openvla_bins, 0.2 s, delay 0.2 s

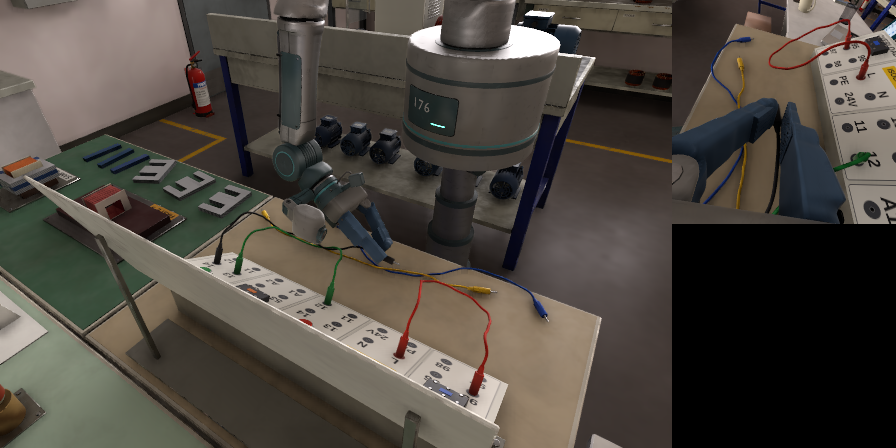R 84 57 796, 64 75 -14, -67 47 -57, 10. Camera 1418, -4 -80 -60

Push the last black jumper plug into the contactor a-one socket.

123 120 124 146 115 145 0
